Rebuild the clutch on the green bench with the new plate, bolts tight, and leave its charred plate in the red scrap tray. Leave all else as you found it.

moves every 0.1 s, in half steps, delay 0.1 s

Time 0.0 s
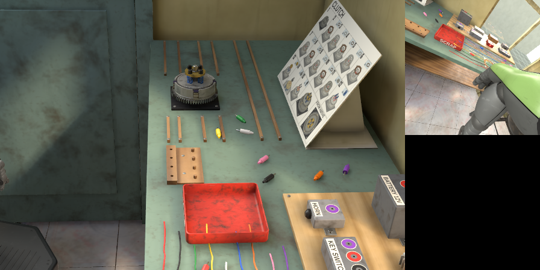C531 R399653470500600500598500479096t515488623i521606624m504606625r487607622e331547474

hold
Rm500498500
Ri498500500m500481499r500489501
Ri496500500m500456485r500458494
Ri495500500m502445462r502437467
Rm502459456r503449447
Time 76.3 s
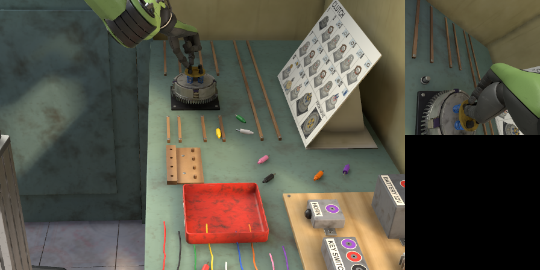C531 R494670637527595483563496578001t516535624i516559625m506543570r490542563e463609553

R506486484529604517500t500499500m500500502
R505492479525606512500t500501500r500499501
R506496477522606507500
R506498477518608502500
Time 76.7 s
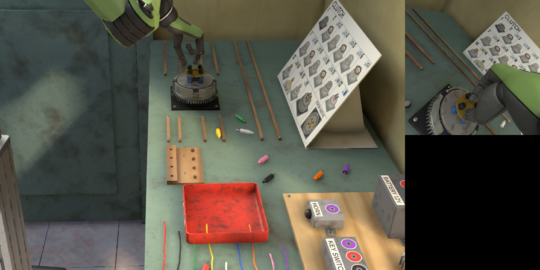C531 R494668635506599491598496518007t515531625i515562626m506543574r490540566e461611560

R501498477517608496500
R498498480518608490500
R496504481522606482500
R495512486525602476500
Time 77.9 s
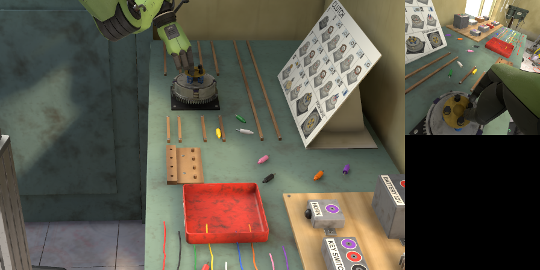C531 R494671629529595512530503405006t515531625i515562626m506543574r490540566e453616579

Rt500504500i500496500
R497500499498496501500t501508498i501493498r500500499
R500498500495488506500t502517495i503484495m500500497r500500497
R502498499490476510500t501505499i501495499m499500500r500501500
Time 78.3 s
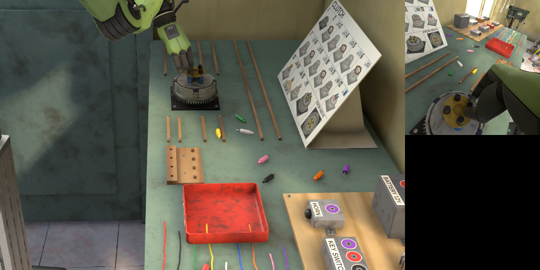C531 R494671629527596512533502406000t516536624i516558625m506543573r490540565e453616578

R506498501484456519500t500508498i501492498m500500498r500501498
R506498501477434523500t501511496i501489496m500500497r500500497
R506498501475414524500t501509497i501491497r500500497
R507500503476400522500t501506498i501494498m500500497r500500497
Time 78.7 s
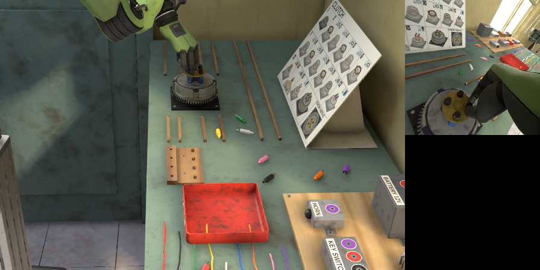C531 R494671629511599506564498423000t515536624i516557625m506543571r490541562e454615576

R504500502476392514500t501504499i501496499m500500497r500500497
R502500503477390509500i501497499m500500497r500501497
R499502506475392503500t500504499i500498499
R497502507474392498500r500501500
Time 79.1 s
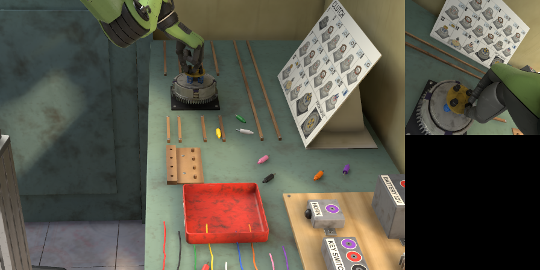C531 R495671629502600492599497489001t516535624i516557625m506544567r490541559e459613564

R496502505473392492500t500504499r500500501
R495502503475392488500t500506498i500496499
R493502500479392483500t501507498i501495499m500501499
R492504498481392479500t500508498m500501498r500501498
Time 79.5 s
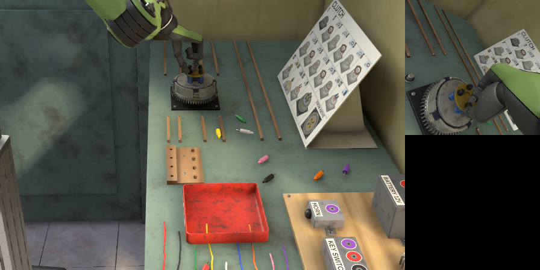C531 R494671630519596481579496562001t516535624i516557625m506544567r490541559e464608552

R493504497486392476500i501495498
R494504495490394475500t500506498
R494504495494400477500t500505499i500497499
R495504493498412480500m500500501r500499501
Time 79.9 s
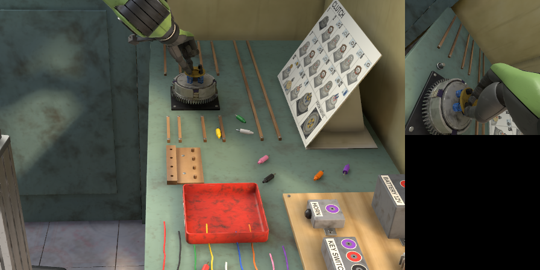C531 R494671630545589497513497599001t516535624i516557625m506545565r490542558e471597542

R498502494499432484500t500507498i501495499
R499502496501454487500t500507498i501496499r500500501
R499502498501476494500t500505498i501497499
Rt500503499i500498499m500499501r500500501
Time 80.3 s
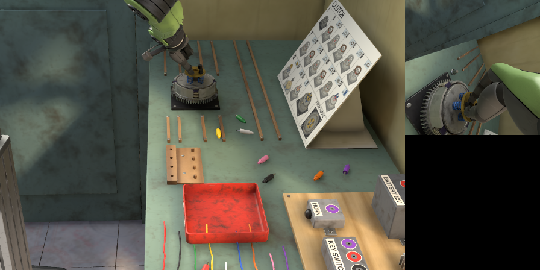C531 R494672629551584518469498595001t515535624i516557625m506545566r490542559e476589539

Rt500501500i500501500m500499503r500499502
Rt500505499i500497500m500499503r500499503
Ri500496499m500500501r500500501
R500500500t500502499i500499499m500500499r500500499
R501498502498506501500t500499500i500501500m500500498r500501498
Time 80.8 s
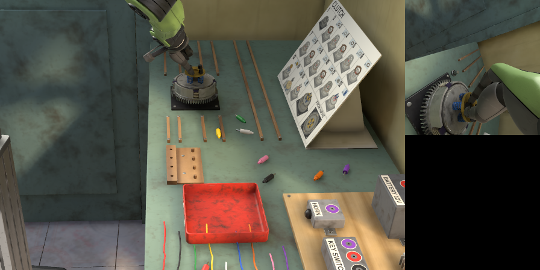C531 R494672629551584519468498595001t515535624i516557625m507544569r490541561e477588539

R501492504499522506500t500498500i500503500
R500484507499544513500t500498500m500500499
R504480509503574518500i500501500
R508482512506598520500t500499500m500500501r500499501
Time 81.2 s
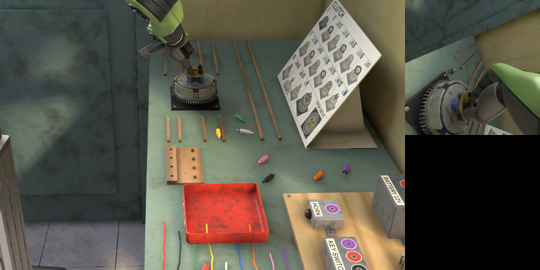C531 R494670630550586511483497599004t515533624i516560625m507544567r490542559e476589539

R511488516509610520500i500501500m500500502r500499503
R516494520512612521500t500499500r500499505
R522496521518612522500i499502500m500500502r500499505
R525496519522610521500m500500502
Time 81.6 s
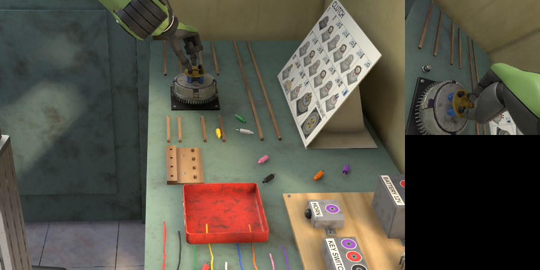C531 R496668632529594483563494578005t515532624i516561625m507544569r490541563e466606551

R525494515527610518500m500500502
R524496513531610513500m500500502r500500501
R521496510530610508500m500500502
R517498507527610503500m499500502
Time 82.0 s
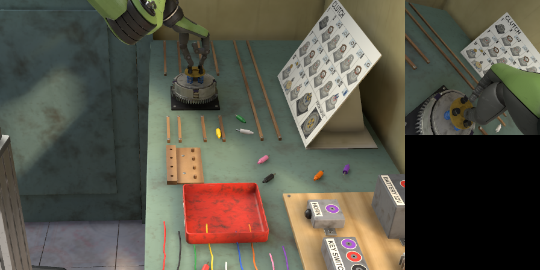C531 R499668636507599487598495518006t515532624i515562625m507543571r490540565e462611563

R513502505522612500500m499500502
R508510502516610499500m500500502
R502514499509590496500
R499514498507564495500
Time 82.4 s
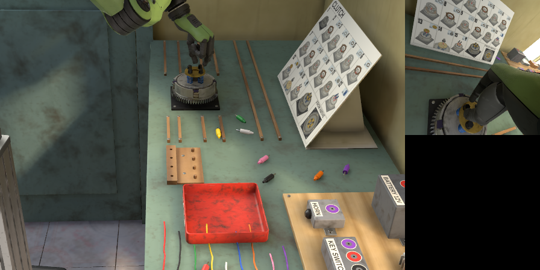C531 R501670638501600502577500436006t515532624i515562625m506543573r490540566e457611585

R501508497502536496500
hold
R501500497
hold
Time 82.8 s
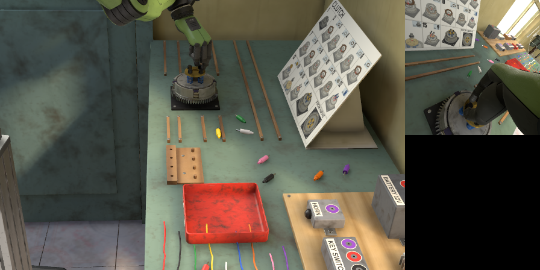C531 R501671638504600503560500420006t515532624i515562625m507543574r490540566e456611590

Rt500503500i500497500
Rt500505499i500496499
R500500500500496500500t501516495i502486495m500500498r500500498
R500500500500488500500t500503499i500498499m499500500r500500501
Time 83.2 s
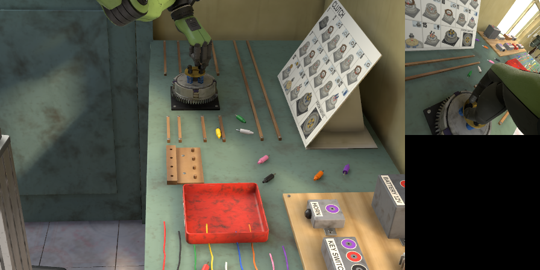C531 R501671638504600503560500420003t515534624i516560625m507543574r490540566e456611589

R500500500499476503500t501511496i502490497m500500499r500500498
R502500499498454504500t502520492i503481492m500500497r500500497
R502502499495432503500t503524490i504477490r500500497
R502502499491412504500t503523491i504479491m500500497r500500497
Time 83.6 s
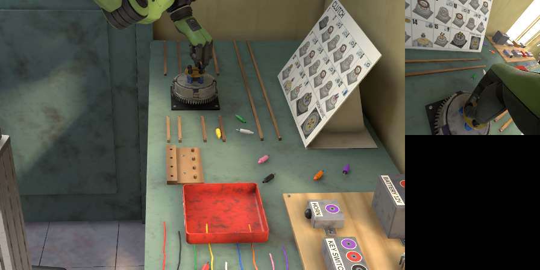C531 R501671638502600502574500433000t515536623i516557624m506543572r490540564e456612584

R501500502486398500500t503522491i504481492m500500497r500500497
R498500504479390498500t502520492i502484493m500500497
R496502505472390495500t502517493i503486494m500500497r500501497
R496502505469390490500t501514495i502489495m500500497r500501497
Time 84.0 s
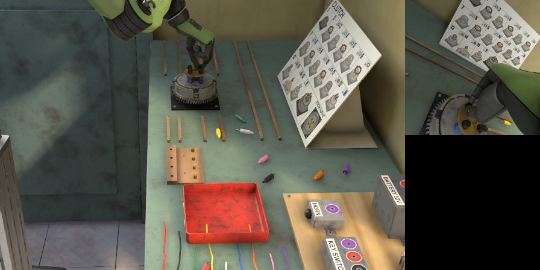C531 R501671638503600491600497505000t516536624i516556624m507544568r490540560e461611567

R493502505467390484500t501512496i502490496m500500497
R492504503468390478500m500500497r500501498
R491504501470390474500m500501498
R492504498478390469500t501514495i502488495r500501499
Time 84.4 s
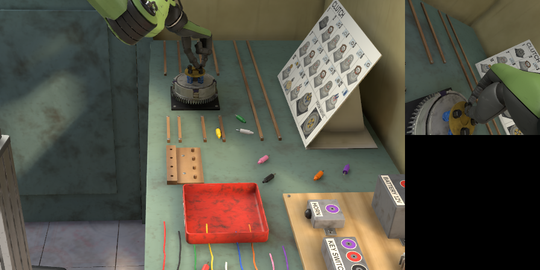C531 R501671638524595479574496568000t516536623i516557624m507544564r490542557e463609559

R492504496487392467500t501515495i502487495m500501499r500501499
R494504492497400471500t501516494i502487495
R496504491504410478500t501517494i502486495
R497504492507430485500
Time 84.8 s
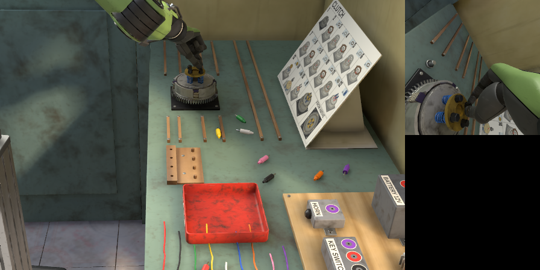C531 R501671638554584500506496600000t515536624i517557624m507545563r490543556e469601547

R498504494508452490500
R501502497505476497500t502515495i502486495
R500502500502492499500t503514495i502488495
Rt503512496i502489496
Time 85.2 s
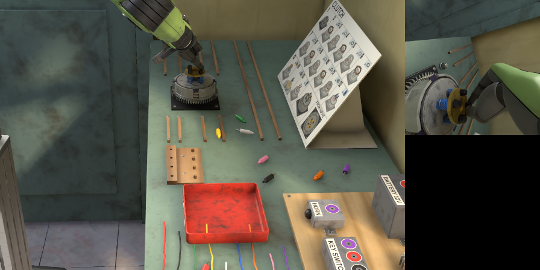C531 R501672637556579525468493594000t515537623i516557625m507545563r490543556e473595542

Rt502511496i501490496
Rt502508498i501493498
Rt500503499i500497499
R501500502499508503500t500499500i500501500
R501492504496524505500t500499500i500502500
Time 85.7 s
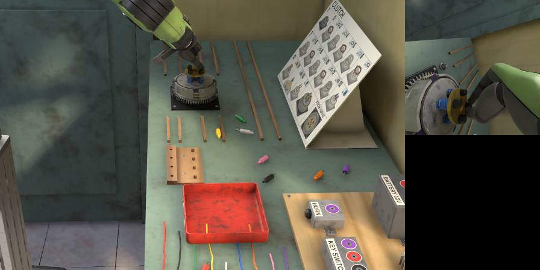C531 R501672637556579525468493594001t514536624i516558625m507545563r490543556e473595542

R500486507494544509500
R501482509494572516500
R505482507499596523500i500499500
R507484503505608528500t501498500i500501500m500500502r500498504
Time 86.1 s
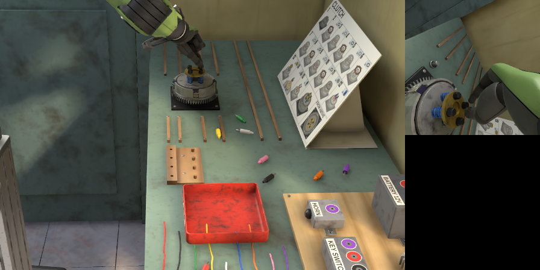C531 R501669638553585501506495600002t514535624i516559625m507545563r490543556e472598545

R508492497513610530500i499502500m500499507r500497506
R509494492521608527500i499503501m500499505r500497507
R511496488525608522500t500498501m500499507r500499506
R512494482526608516500m499500505r500500504
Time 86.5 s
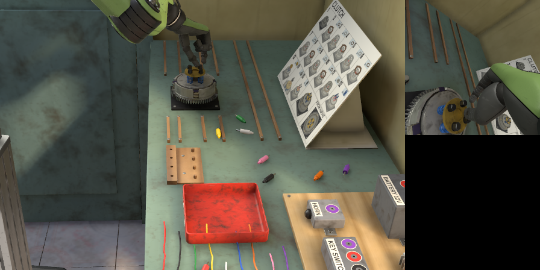C531 R501668636525595479575495566005t515533624i515562625m507544568r490540562e466607556

R508496480527610511500m499500505r500501503
R507496478525610505500
R504498481526608499500
R504496481526608492500m500500501
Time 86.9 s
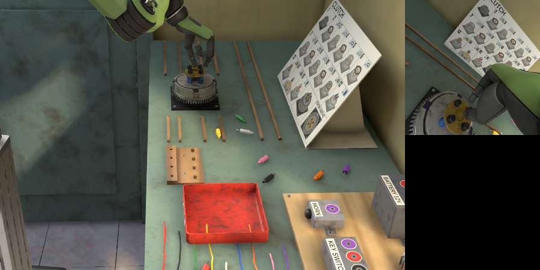C531 R502668633504599487600495492006t515531625i515562626m506543574r490540566e462611566

R499498481529608485500
R497504485531608478500
R495512489531604474500
R495516493523586477500
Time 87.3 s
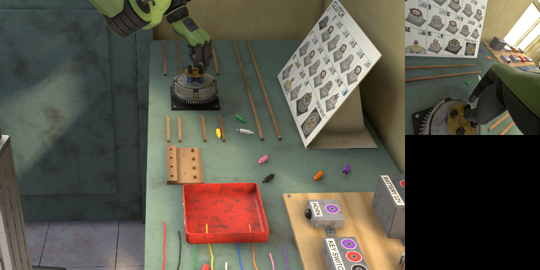C531 R502669630512599504565495424006t515531625i515562626m506543574r490541566e458612576

R496516498516564481500
R499510498509536489500
hold
hold
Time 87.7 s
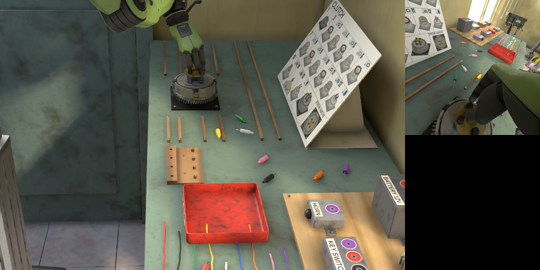C531 R501671630525597507531498405006t515531625i515562626m506543574r490541566e455613584

hold
Rt500502500i500498500
R500500500500498500500t500508498i501493498m500500499r500500499
R500500500498488504500t500504500i500497500m500501500r500499500
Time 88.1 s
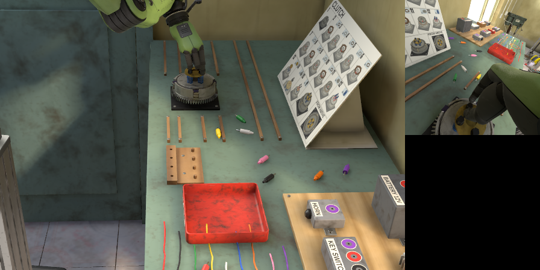C531 R502671630525597507531498405005t515532625i515561626m506543574r490541566e455613584

R502500499496476508500t501508498i501493498m500500499r500500499
R504498499489456515500t501512496i502488496m500500497r500500497
R506500501482436520500t501511496i502489496
R506500501477414523500t500508497i501493497m500500497r500500497
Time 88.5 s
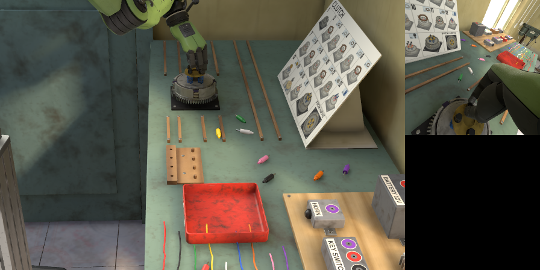C531 R502672630514599505558496419000t515536624i516557625m506544572r490540563e457613579

R505500504473400524500t500506498i501495498m500500497r500500497
R503498505469394519500m500500497
R502498506467392513500t501509497i501492497m500500497r500500497
R499500506469392507500t501512496i501491497m500500497r500501497
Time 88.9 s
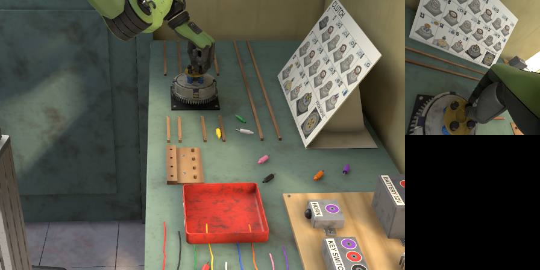C531 R502671630502599489598496479000t515535624i516557624m506544568r490540560e461612569

R497500507470392502500m500500497
R495500503472392495500m500500497r500501498
R494502502478392489500i502490496m500500497r500501498
R493502500481392484500i501491497
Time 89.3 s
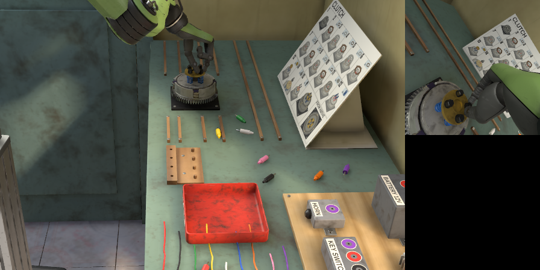C531 R502671630520595476584496554000t516535624i516556624m506544565r490542557e465608556

R492502498485392481500
R492504496488392479500
R494504495490394478500t500510497m500501499r500501500
R495504493494402480500
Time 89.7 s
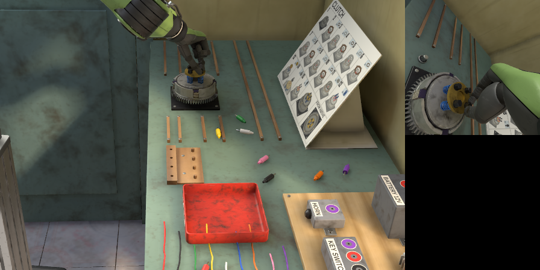C531 R502671630547588493522496598000t516536624i516557625m506544563r490542556e472597544

R497502492497412482500t500509497i501493497
R498502494501432487500
R499502496502454492500t500508498i501494498
R501500497502476496500t500510497i501492498
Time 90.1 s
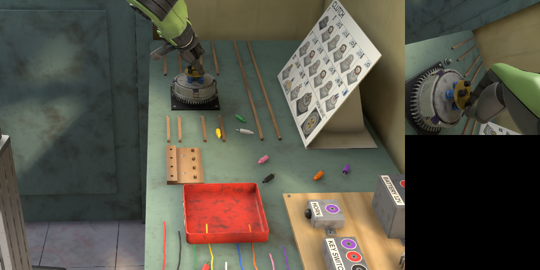C531 R501672630553583516475497597000t515535624i516557624m506545563r490543556e477589541

Rt501513496i502490497
R500500500t501512496
Rt500511497i501491497
Rt500507498i500494498
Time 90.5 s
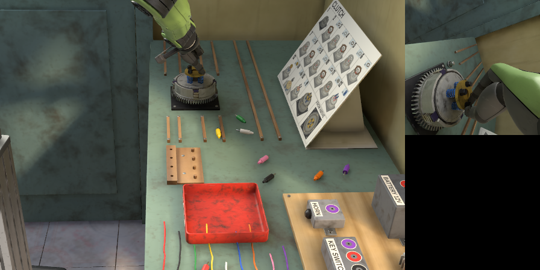C531 R502671630552583520468497595000t515536624i517557625m506545563r490543556e478587540

Rt500503499i500498499
R500498500498502501500t500499500i500501500
R499492503498514504500t500498500i500502500
R499486506496528505500t500498500i500502500
R495482511498546508500
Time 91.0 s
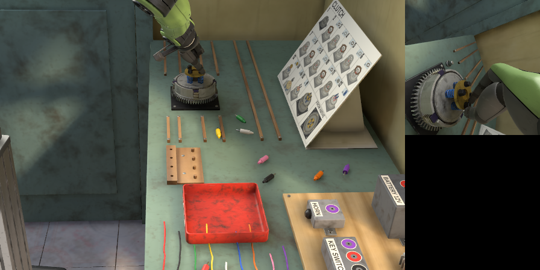C531 R501671630552584516474497597003t515534624i516559625m506545563r490543556e478586541

R490482514502560510500m500500502r500499502
R483488521504568512500t500499500i500502500m500497504r500499505
R478494525505570514500m500500505r500499505
R476498529507570517500t500499500m500498505r500499506
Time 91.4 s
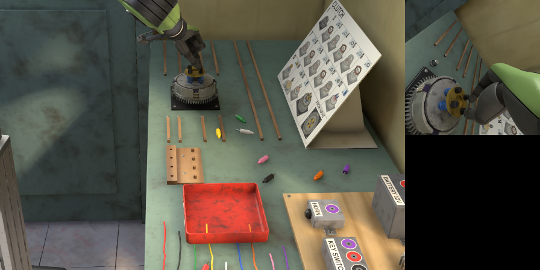C531 R499668632548588496517495598004t515533624i516561625m506543565r490542559e475593543

R479498529509568520500i499501500m500500507r500499505
R486502522513568523500r500499504
R492508513516566523500m500501504r500499502
R498514504515554519500
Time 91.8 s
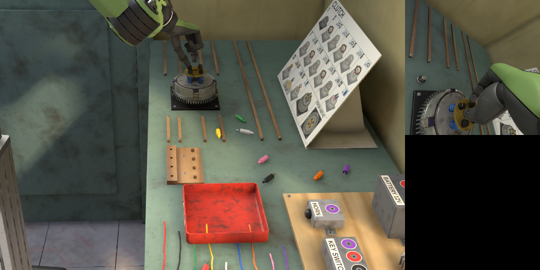C531 R494669637528595484562495578005t515532624i515562625m506543573r490541565e465607552

R503516501511538512500
R503510498506522505500
R502504499m500500501
hold
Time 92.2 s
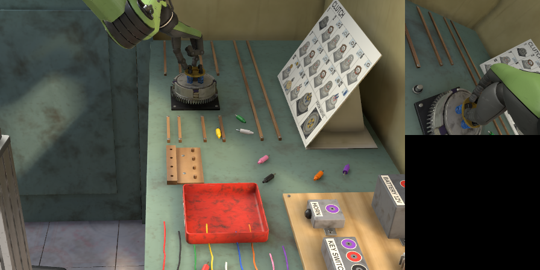C531 R494671637516598485580496560006t515532624i515562625m507544574r490540566e462610556

hold
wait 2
Rt500504500i500497500
hold
Rt500504500i500497500
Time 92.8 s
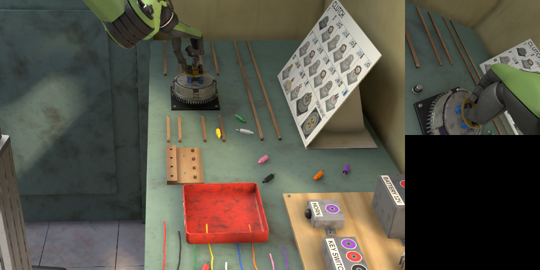C531 R494671637516597485580496560004t515533624i515561625m507543574r490540566e462610556

R500500500499496498500t500504500i500496500
R500500500496488498500t500504499i500498499
R500502500493476493500t501514495i502488495m500500498r500500498
R498502501489462491500t503524490i504479490m500500497r500500497
